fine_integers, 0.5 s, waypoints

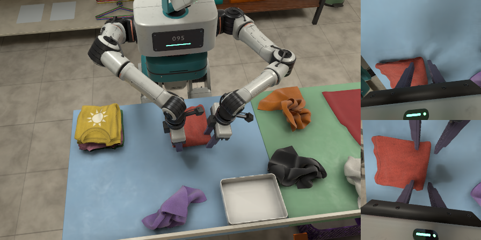R 495 -45 33, -14 5 -99, 99 3 -13, 47. L 492 74 30, -14 -23 -96, 99 -2 -14, 46. Base. Camera 1194 -113 1115, -60 7 -80, 12 99 -1
49452,-4491,3273,-20979,-21544,883,4658,49203,7354,2990,21549,21578,-4106,4648,0,0,0

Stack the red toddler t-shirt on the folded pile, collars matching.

49332,-4531,2243,-20971,-21544,870,4658,49042,7320,1972,21549,21577,-4106,4648,-1,-4,0
